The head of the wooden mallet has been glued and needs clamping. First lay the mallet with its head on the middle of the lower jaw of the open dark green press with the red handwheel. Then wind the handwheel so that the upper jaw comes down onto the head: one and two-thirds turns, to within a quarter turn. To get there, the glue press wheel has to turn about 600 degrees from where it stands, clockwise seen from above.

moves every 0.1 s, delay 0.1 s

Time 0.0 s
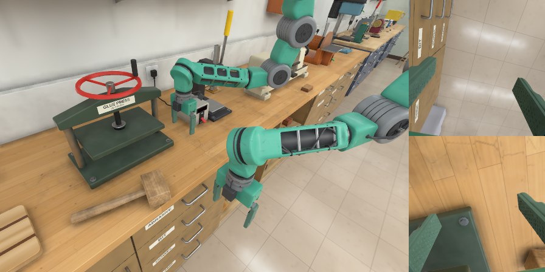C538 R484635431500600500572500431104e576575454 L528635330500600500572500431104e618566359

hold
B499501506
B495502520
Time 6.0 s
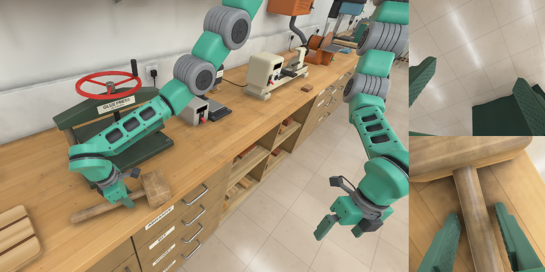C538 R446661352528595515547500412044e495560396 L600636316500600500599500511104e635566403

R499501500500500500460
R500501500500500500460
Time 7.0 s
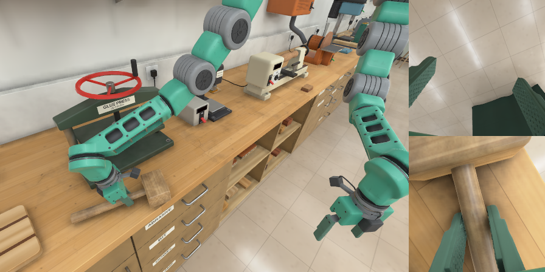C538 R446661351527595514547500412027e495560396 L600635316500600500599500511104e635566403

hold
R500499500 L500498500
R500493500e501493501 L500493500e500493500
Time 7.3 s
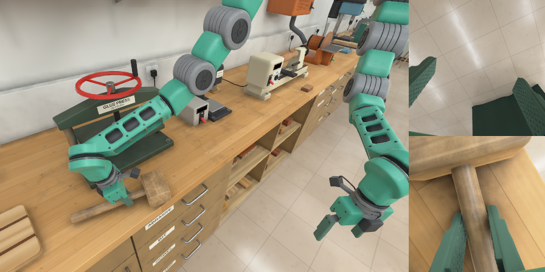C538 R446661351527595514547500412027e495560396 L600635316500600500599500511104e635566403

R500484500e501485501 L500484500e500484500
R500475500e502479501 L500476500e500478500
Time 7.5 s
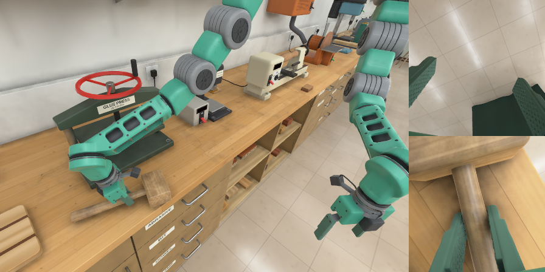C538 R446660352527595514547500412027e495560397 L600634316500600500599500511104e635566403

R499470499e502479502 L499473500e500478500
R499472499e501479501 L499474500e500478500
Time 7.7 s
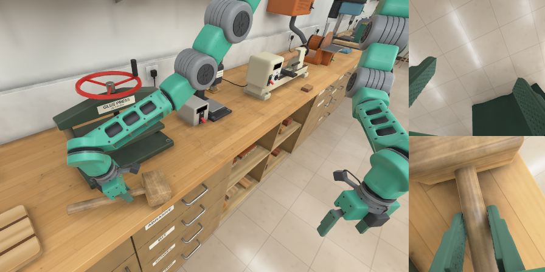C538 R446655352527595514547500412027e496556397 L600629316500600500599500511104e635561403

R499476499e500478500 L500478500e500478500
R499477500e499477500 L500479500e500478500
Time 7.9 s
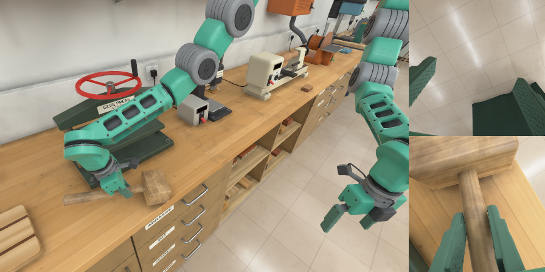C538 R446650352527595514547500412027e496553397 L600623316500600500599500511104e635557403

R499477500e500477500 L500479500e500478500
R500477500e500477500 L499478500e500478500
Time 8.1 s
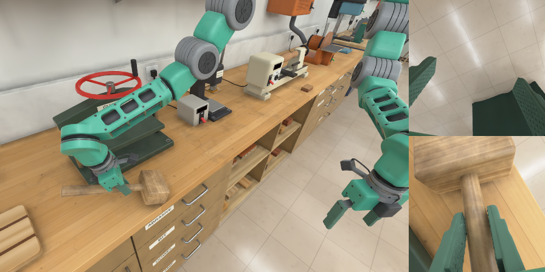C538 R446645352527595514547500412027e496548397 L600619316500600500599500511104e635553403

R499477500e499476499 L499479500e500478500
R499481499e497474498 L499482499e500478500
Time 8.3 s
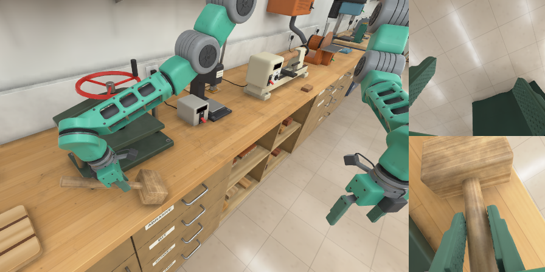C538 R446641352527595514547500412027e496544397 L600615316500600500599500511104e635548403

R499489500e496479497 L500490500e500483500
Re497489498 L500497500
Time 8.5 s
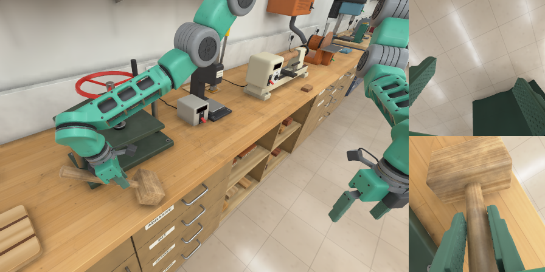C538 R446638352527595514547500412027e496539397 L600611316500600500599500511104e635544403

hold
hold
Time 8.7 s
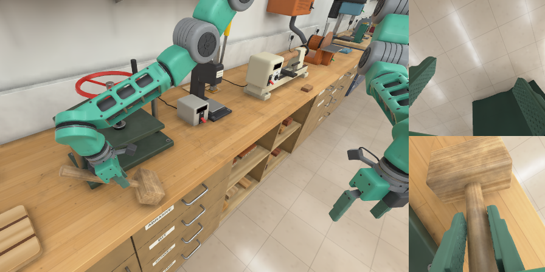C538 R446638352527595514547500412027e495536396 L600612316500600500599500511104e635542403

hold
R500498499
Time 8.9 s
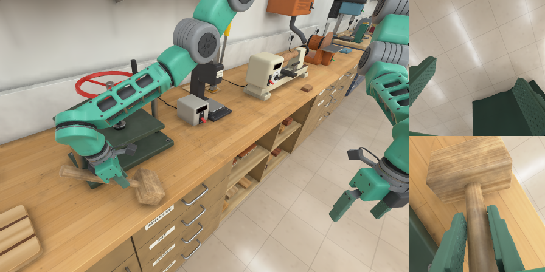C538 R446637352527595514547500412027e495537397 L600611316500600500599500511104e635542403

R501498500501499499500
R504498503501494498500
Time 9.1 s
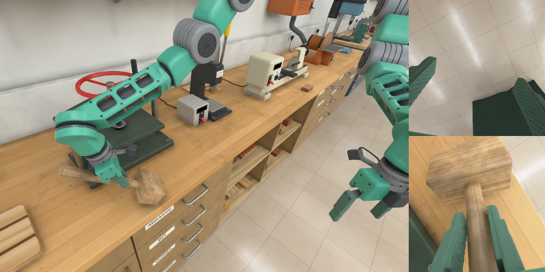C538 R446637352527595514547500412027e495537397 L600611316500600500599500511104e635542403

R508497506502488496500
R513498510503482494500
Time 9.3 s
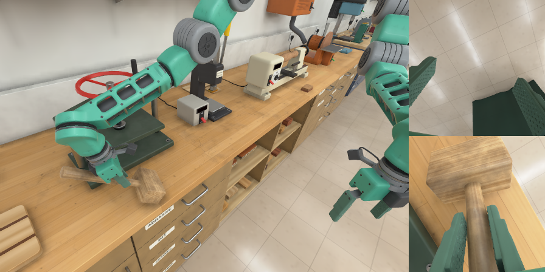C538 R447637352527595516551500414027e495536396 L600611316500600500599500511104e635542403

R515498511505478494500
R515497512506476494500
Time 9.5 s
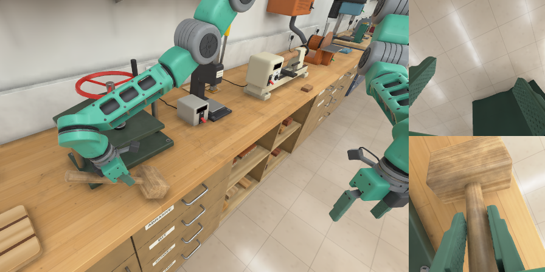C538 R450637355529593522562500422027e496537396 L600611316500600500599500511104e635542403

R515498513507475494500
R514499513507475494500
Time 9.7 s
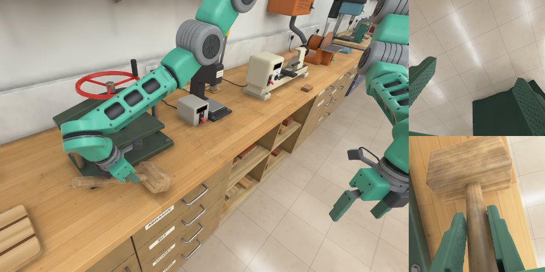C538 R453637357527591531575501434027e497537395 L600611316500600500599500511104e635542403

R513499512507475494500
R512499511508475495500
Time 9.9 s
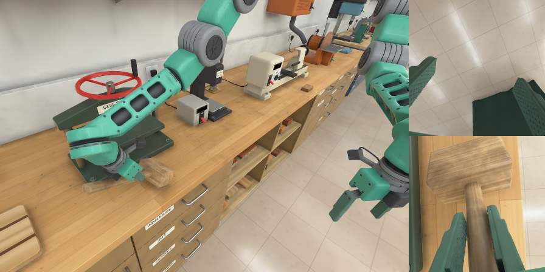C538 R456637360524588540585500448027e499537394 L600611316500600500599500511104e635542403

R510499511509475496500
R510500510510475497500
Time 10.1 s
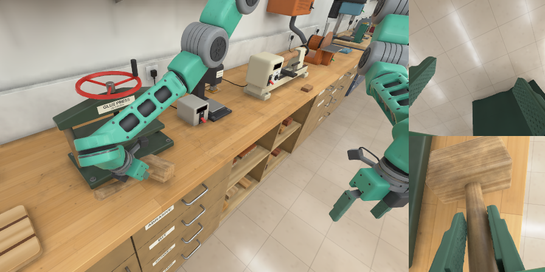C538 R458637362519585548593500464027e501538393 L600611316500600500599500511104e635542403

R509501510510475497500
R508501509510475498500
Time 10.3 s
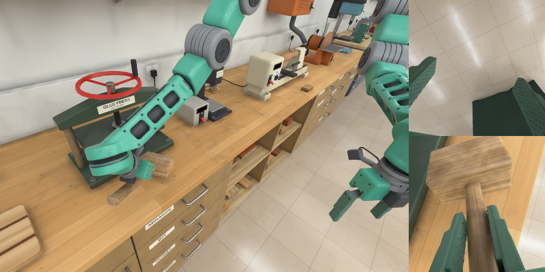C538 R459637363513583555597500476027e504538392 L600611316500600500599500511104e635542403

R506501509510476499500
R506502509510476500500
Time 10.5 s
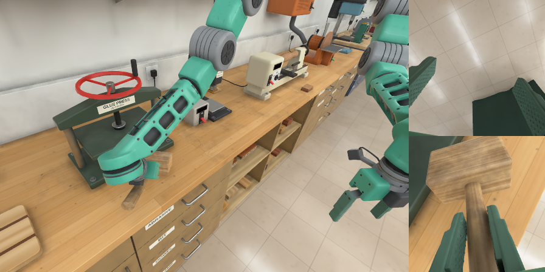C538 R461638365504579562600500494027e507539392 L600611316500600500599500511104e635542403

R505502508510475501500
R504503508510475502500
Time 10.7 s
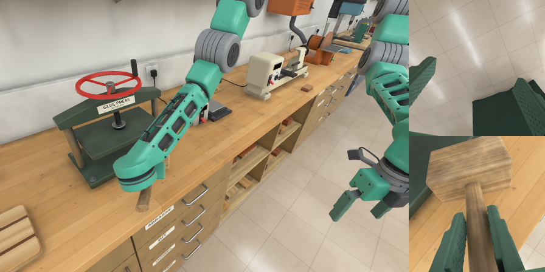C538 R462638367490574567599499515027e510541392 L600611316500600500599500511104e635542403

R503504508510475503500
R503505508510476504500
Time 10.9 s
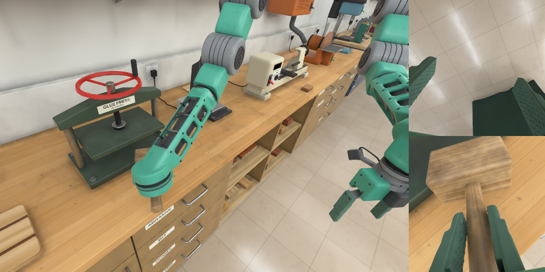C538 R463639369477569569595499532027e515543394 L600611316500600500599500511104e635542403

R503505507509476505500
R503506507508476505500
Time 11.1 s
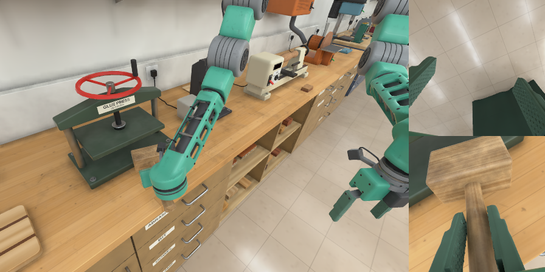C538 R464640370464564568588500548027e519545397 L600611316500600500599500511104e635542403

R502507506507478505500
R501506505506483505500
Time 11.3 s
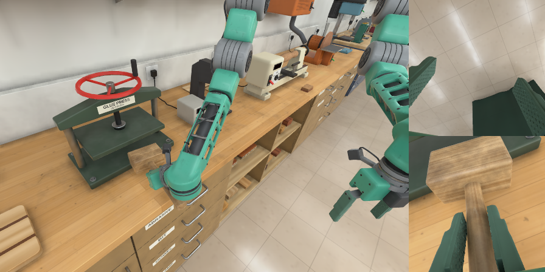C538 R464641371453560565581500559027e523548401 L600611316500600500599500511104e635542403

R500503502504489504500
R500501501
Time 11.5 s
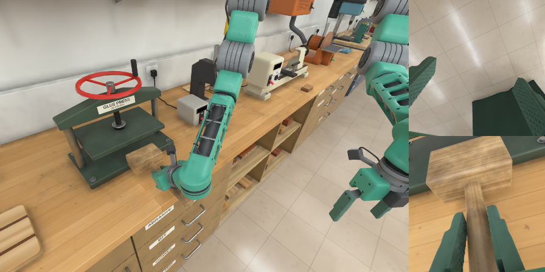C538 R465643373442555560571500570027e525549404 L600611316500600500599500511104e635542403

R500500501501498501500
hold
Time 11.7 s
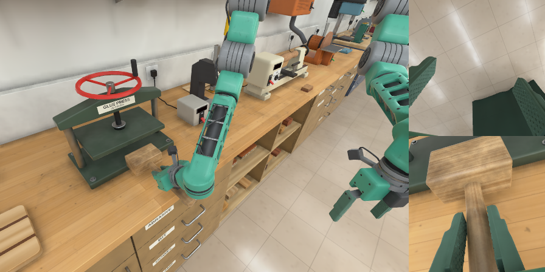C538 R465644373440555558569500572027e526550406 L600611316500600500599500511104e635542403

hold
R492499507
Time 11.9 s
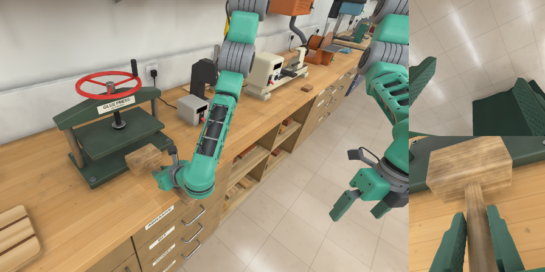C538 R465644373439554558569499573027e526550406 L600611316500600500599500511104e635542403

R484499514501500502500
R474499524
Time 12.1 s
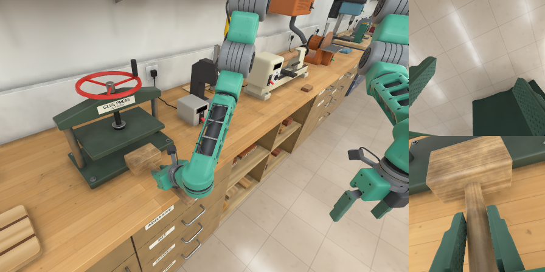C538 R464644373439555558569500573027e526550406 L600611316500600500599500511104e635542403

R469499529502500502500
R466498532
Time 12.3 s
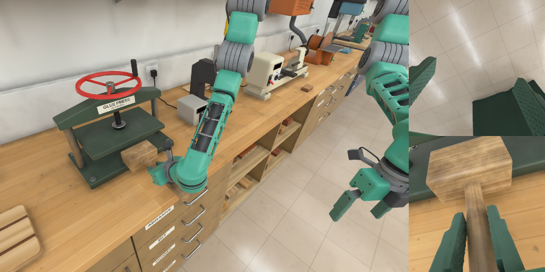C538 R458644379439554558569500573027e526551409 L600611316500600500599500511104e635542403

R466498531
R469498529501500502500
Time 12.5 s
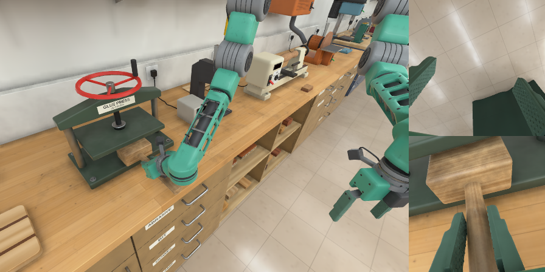C538 R451644386439553559569500572027e526551413 L600611316500600500599500511104e635542403

R471499527
R474503523
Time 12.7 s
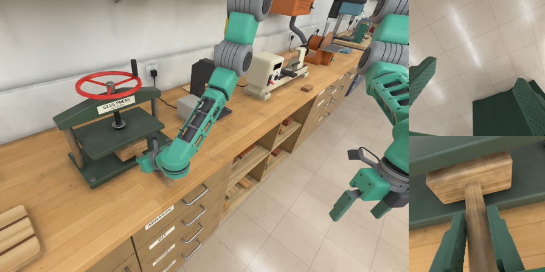C538 R445644391438553559569500572027e525552415 L600611316500600500599500511104e635542403

R479508519
R487512512
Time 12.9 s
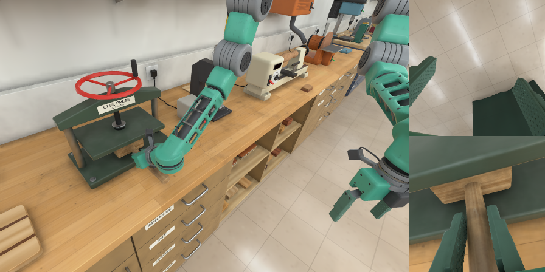C538 R441645395438552559569500572027e525552416 L600611316500600500599500511104e635542403

R493513506500500500523
R497509501
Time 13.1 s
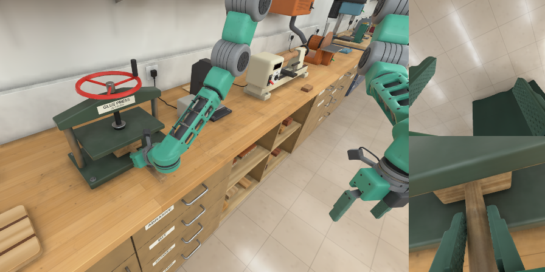C538 R438648399438552559569500572027e523551415 L600611316500600500599500511104e635542403

hold
hold
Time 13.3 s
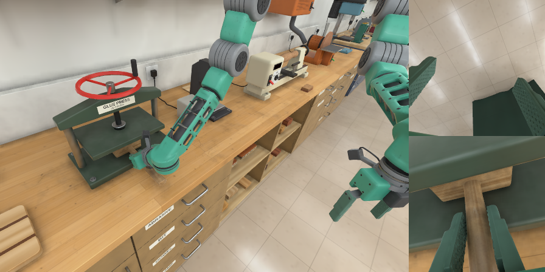C538 R437649398438552559569500572027e521551413 L600611316500600500599500511104e635542403

hold
hold
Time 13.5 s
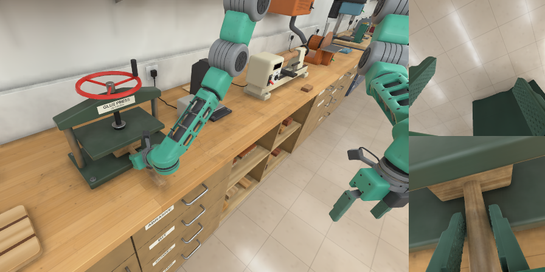C538 R437649398438552559569500572035e521551413 L600611316500600500599500511104e635542403

hold
hold
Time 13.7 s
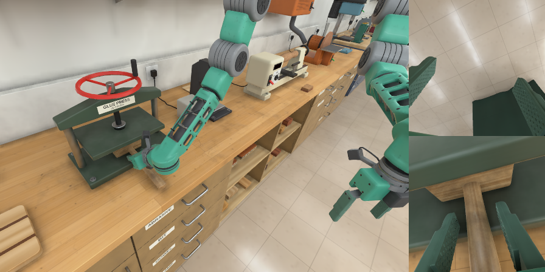C538 R437649398438552559569500572050e521551413 L600611316500600500599500511104e635542403

hold
hold
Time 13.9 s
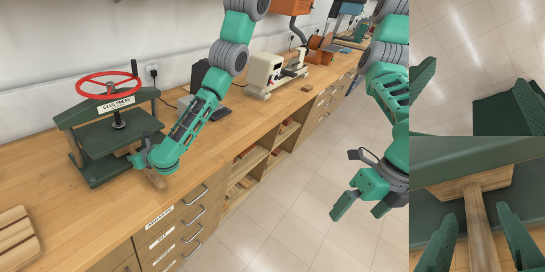C538 R437649398438552559569500572050e521551413 L600611316500600500599500511104e635542403

hold
R505493495
R511485489500500500503
R518475483
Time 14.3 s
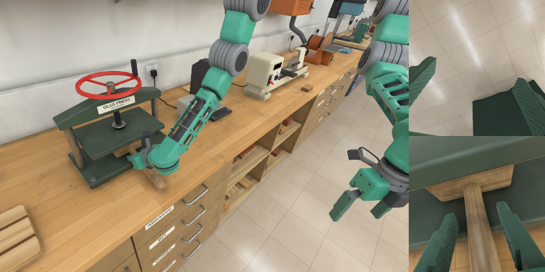C538 R437649398438552559569500572050e522551414 L600611316500600500599500511104e635542403

R522468481
R523460483497497496500
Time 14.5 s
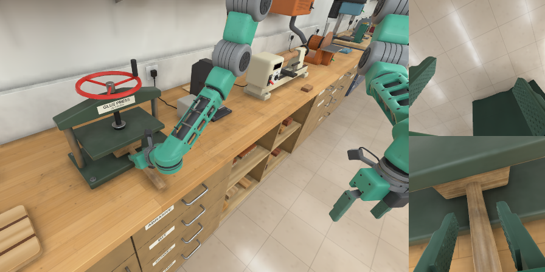C538 R441644395438552559569500573050e525552416 L600611316500600500599500511104e635542403

R524455488493493492500
R523449498490490487500
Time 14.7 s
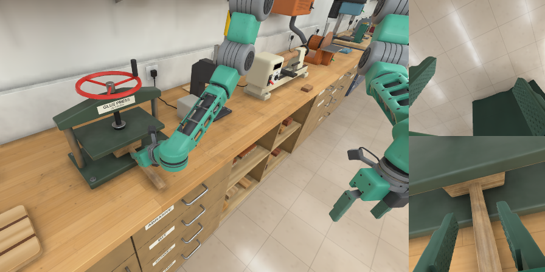C538 R446637391438554557568500573053e529552421 L600611316500600500599500511104e635542403

R521446504488487484500
R516444509487486482500
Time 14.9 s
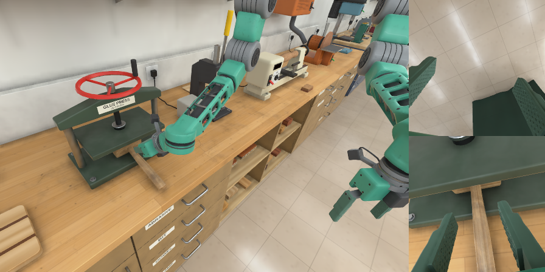C538 R449630390439560551564500577053e537552432 L600611316500600500599500511104e635542403

R514445513488485481500
R512445517489485480500
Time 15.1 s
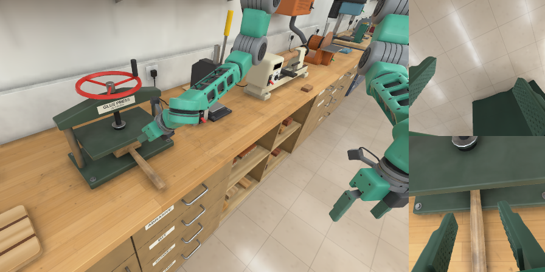C538 R454616391444574537555500584053e544549443 L600611316500600500599500511104e635542403

R511444519490484480500
R508444522492484480500
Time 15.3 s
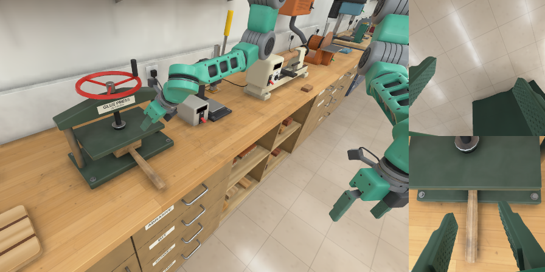C538 R457605394451584525546500589053e552546448 L600611316500600500599500511104e635542403

R506444524493484480500
R502446527495483481500
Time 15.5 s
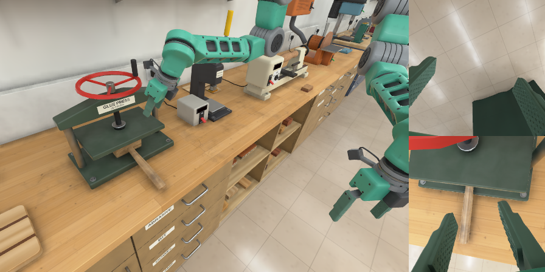C538 R459594399461591515535500594053e558543447 L600611316500600500599500511104e635542403

R500447530496482482500e491491467 Le500500499
R495450533498480482500
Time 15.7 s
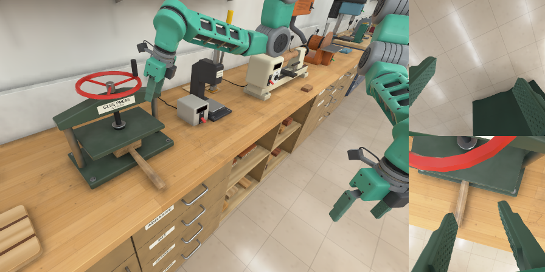C538 R460583403472596507524500597053e560541442 L600611316500600500599500511104e635542403

R490453535499479483500
R480460538500474486500
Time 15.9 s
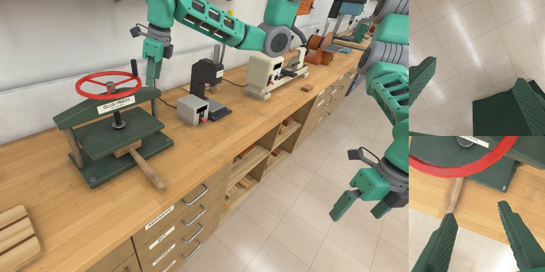C538 R459573410483598502511500599053e557539435 L600611316500600500599500511104e635542403

R472468541501469489500
R465483538502464493500
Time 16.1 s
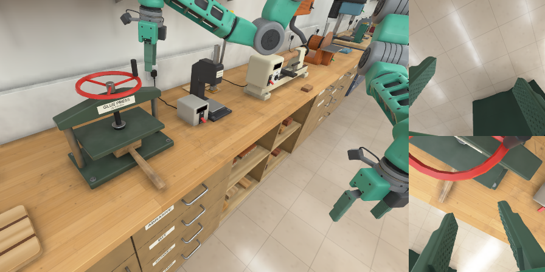C538 R456565417492600499494500600053e548536430 L600611316500600500599500511104e635542403

R462496533502463497500
R467506523501468500500
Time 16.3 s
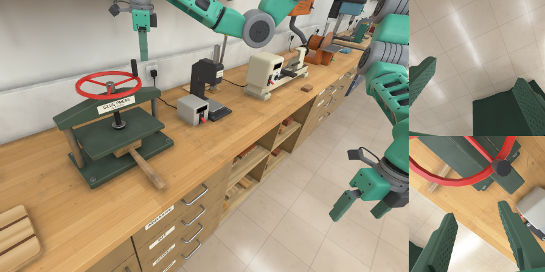C538 R449560425498600499472501596053e539530428 L599611316500600500599500511104e635542403

R475509514500477502500
R486508506500487502500
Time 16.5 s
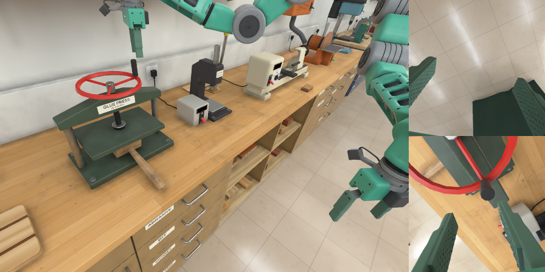C538 R443561430500600499450501587053e532528428 L599611316500600500599500511104e635542403

hold
hold
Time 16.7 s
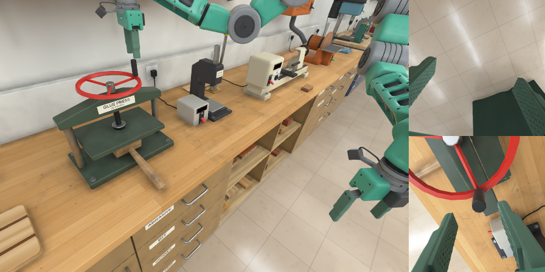C538 R439563431499600498442501581053e530529428 L600611316500600500599500511104e635542403

hold
hold
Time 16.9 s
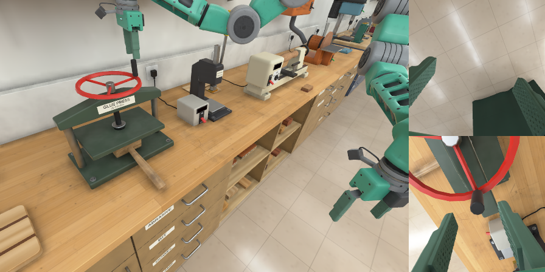C538 R439563431498600499441500581053e530529428 L600611316500600500599500511104e635542403

R500508500500500500497
R499518500500500500488
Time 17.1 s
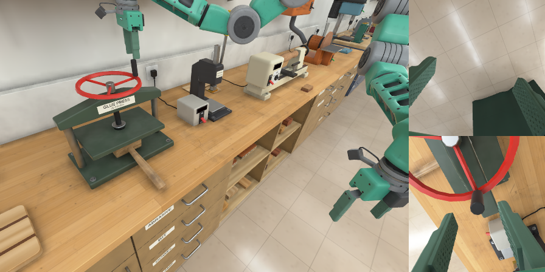C538 R439563431498600499441500581053e530529428 L600611316500600500599500511104e635542403

R499528500
R499531500500500500483
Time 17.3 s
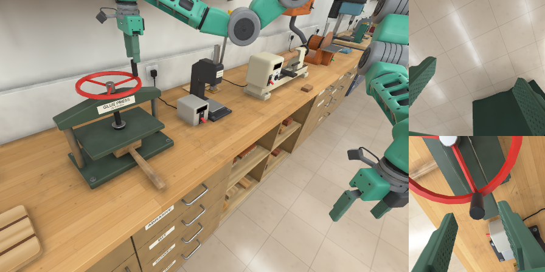C538 R439566431498600499441500581053e531530428 L600611316500600500599500511104e635542403

R500528500
R500521500
